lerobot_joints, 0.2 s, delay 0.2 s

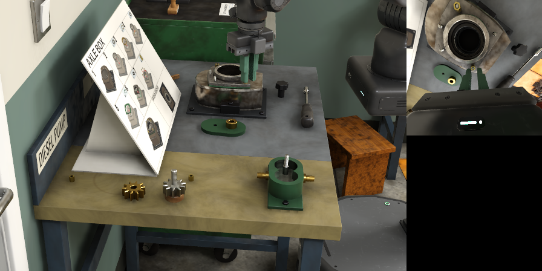R joints -30 40 84 1 56 93, 530 201 950, 0 1 -100, -90 -44 0, 13. Torso joints 475. Base. Camera 778 1698 1608, -8 -87 -48, -100 8 2
{"j1.pos": -29.9, "j2.pos": 39.7, "j3.pos": 84.4, "j4.pos": 0.8, "j5.pos": 55.7, "j6.pos": 93.4, "grip.pos": 12, "t1.pos": 475.4, "forward.pos": 0.0, "left.pos": 0.0, "turn_left.pos": 0.0}

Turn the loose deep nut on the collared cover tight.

{"j1.pos": -31.4, "j2.pos": 39.9, "j3.pos": 84.3, "j4.pos": 0.0, "j5.pos": 55.9, "j6.pos": 95.5, "grip.pos": 12, "t1.pos": 475.5, "forward.pos": 0.1, "left.pos": -0.8, "turn_left.pos": -0.2}
